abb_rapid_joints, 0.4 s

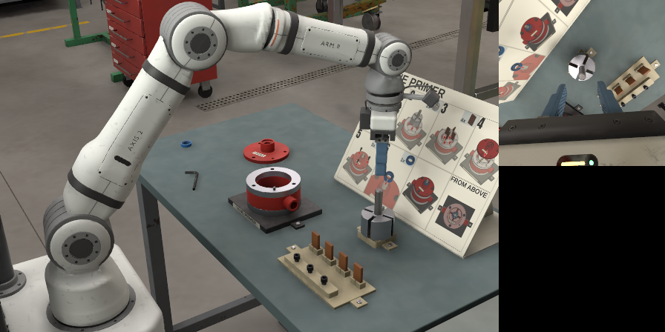R joints 10 31 78 0 72 30, 650 -101 1027, -1 0 -100, -63 -78 1, 48. Torso joints 439. Camera -119 -1048 1632, 40 80 -45, 88 -47 -4
MoveAbsJ [9.6,30.9,77.7,-0.3,72.0,29.6], vmax, fine, tool0;
g_MoveTo 48.4;
Set_torso [439.3];

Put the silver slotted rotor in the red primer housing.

MoveAbsJ [9.7,31.0,78.5,-0.2,71.0,29.7], vmax, fine, tool0;
